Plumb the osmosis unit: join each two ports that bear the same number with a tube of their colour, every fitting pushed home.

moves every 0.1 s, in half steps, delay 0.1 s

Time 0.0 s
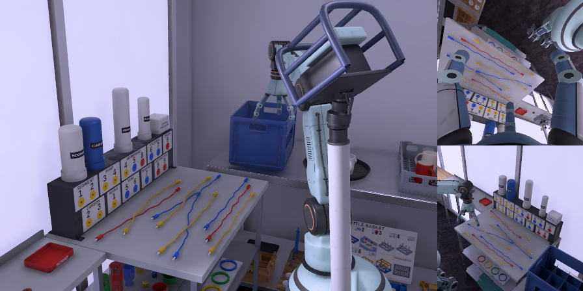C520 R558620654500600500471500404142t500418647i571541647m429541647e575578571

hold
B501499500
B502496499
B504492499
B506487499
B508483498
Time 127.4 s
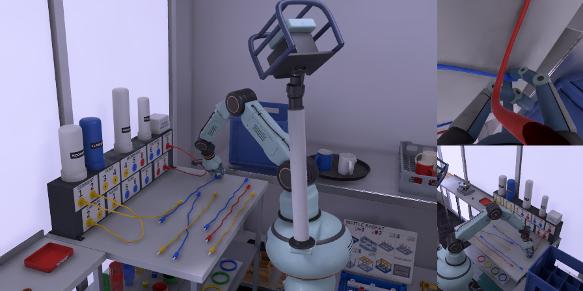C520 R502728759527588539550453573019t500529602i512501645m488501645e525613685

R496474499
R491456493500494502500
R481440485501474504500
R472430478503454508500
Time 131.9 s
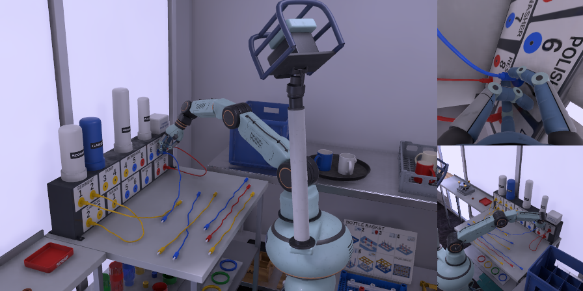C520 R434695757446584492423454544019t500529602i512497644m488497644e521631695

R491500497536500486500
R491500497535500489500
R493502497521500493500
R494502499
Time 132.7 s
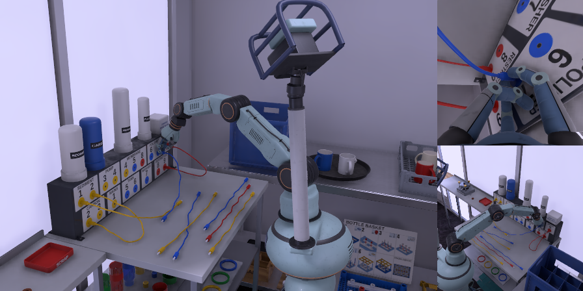C520 R432695757455588516418452530020t500529602i512497644m488496644e519620686

Rt500500499i510506499m490506499
hold
Rt500499500i510506499m490506499
Rt500500501i511508500m489508500
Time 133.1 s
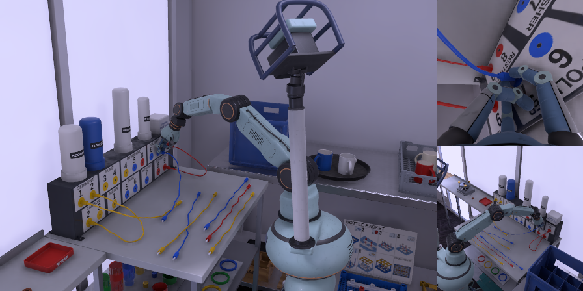C520 R432695757455588516418452530024t500529602i516500643m484499642e519621686

Rt500499499i507506501m493506501
Rt500498497i504504502m497504502
Rt500499499i502504503m497505503
Rt500500502i501505504m498507505
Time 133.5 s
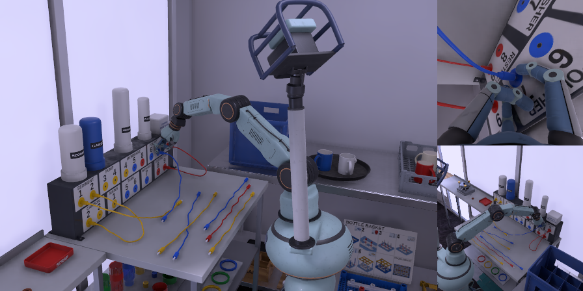C520 R432695757455588516418452530037t500528600i525505643m475505643e519621686

Rt500501503i500506504m499508505
R496500501i499506503m500508504
Ri497505501m502508501
Ri495503498m504506498
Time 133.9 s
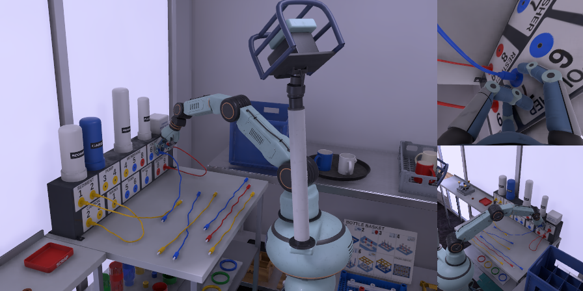C520 R433695757455588517418452530039t500528602i527508647m473507647e519620685

R496502501500500502500i498499497m501499497
R504504497503500510500i501499497m500500497
R513508494507500519500i503499497m500499497
R525510490508500525500i501501499m501501499
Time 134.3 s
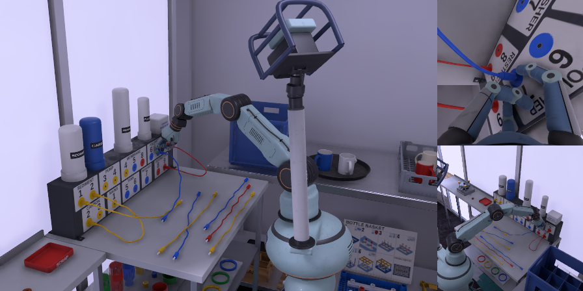C520 R432695757452586518420449530037t500528602i524507644m475507645e520618685

R529510491510500527500i498503501m503503501
R525508492510502525500i496504503m503504503
R519508495507502519500i497504503m503504503
R512504498
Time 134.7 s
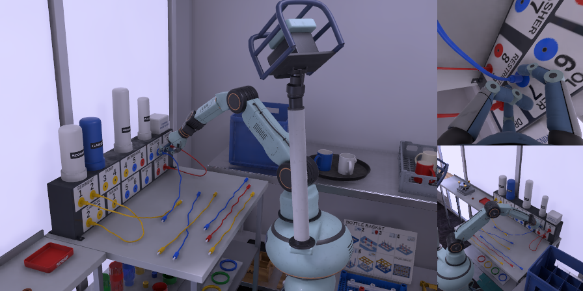C520 R437697755437574524431432526037t500528602i524509645m476509645e526609682

R504502499503500504500i498502501
Rm501501500
hold
Ri492495500m509496500
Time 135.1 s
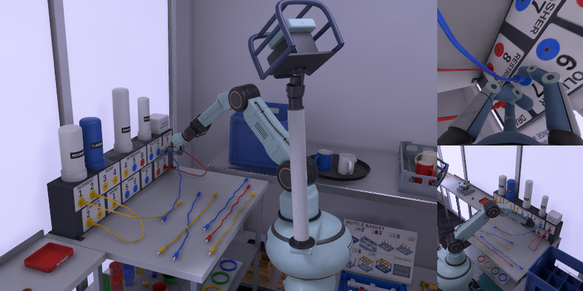C520 R439698755434570526434429525036t500528602i522512647m478512646e528608681

Ri486492495m515492494
Ri484491492m516491492
Ri484491491m515491491
Ri485492490m515492490
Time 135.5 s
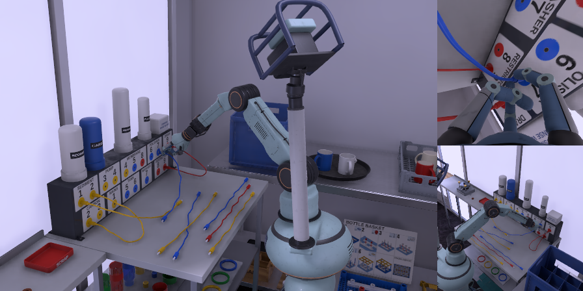C520 R439698755434570526434429525020t500528602i512506644m489506643e527608681

Ri484494489m515493489
Ri484495489m516494489
Rt500500498i484496490m515495490
hold
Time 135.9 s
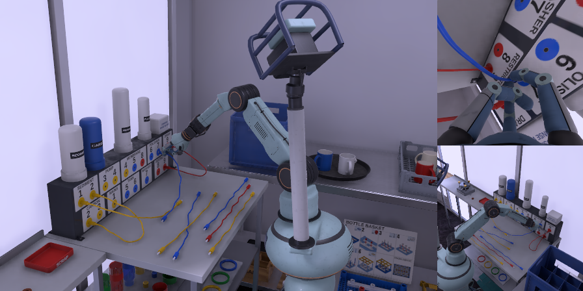C520 R438698755434570526434429525015t500528602i510503642m491503641e527608681

hold
R496494503
R491490507
R485490508
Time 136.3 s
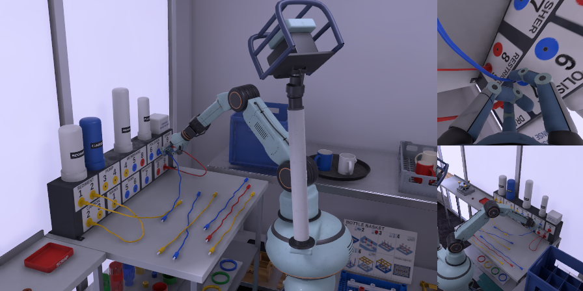C520 R438697755434570526434429525015t500528600i510500641m491500640e527608681

R477496510
R471498510t500500502i485502493m515501493
R469498511i489505497m514504495
R466498513i487506496m515505494
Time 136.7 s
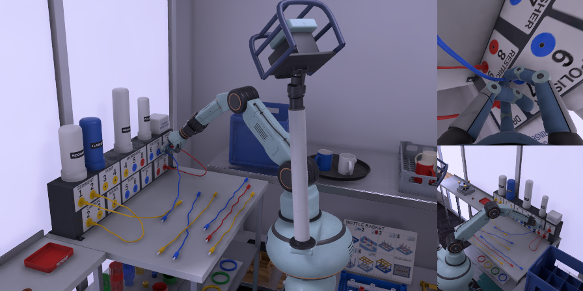C520 R435696757434571526434429525019t500528601i510491637m491492637e526610682

R462500514t500500498m512505496
hold
hold
hold
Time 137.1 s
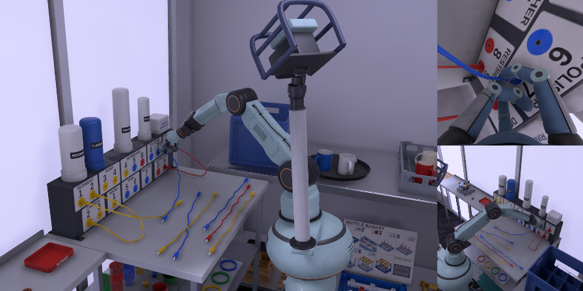C520 R433695758434571526434429525025t500528600i511485634m492486633e524612683

hold
R490504503
R504506499
R514506496
R517506495
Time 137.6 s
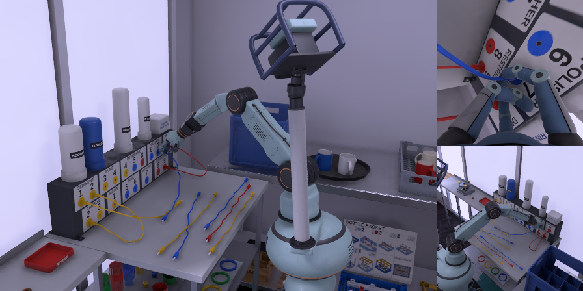C520 R434696757434570526434429525021t500528600i510489636m492490635e525611683

R514502496t500500503i486505495m513502495
Rt500499500i487501494m512499493
Rt500500499m512499493
Ri488501494m512500494
